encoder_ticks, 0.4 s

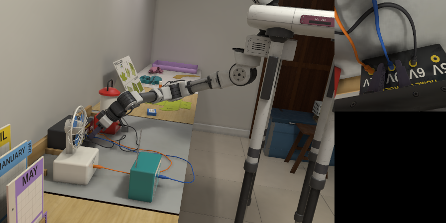R joints 9 65 -87 93 -151 79 70, 783 372 831, 61 16 -78, -25 97 0, 24. Torso joints 667. Base. Camera 38 1518 1367, 33 -90 -28, -92 -37 11
2149,2785,1059,3102,328,2951,2840,24,667,0,0,2048

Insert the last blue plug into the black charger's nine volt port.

2154,2793,1066,3126,336,2972,2843,38,667,0,0,2048
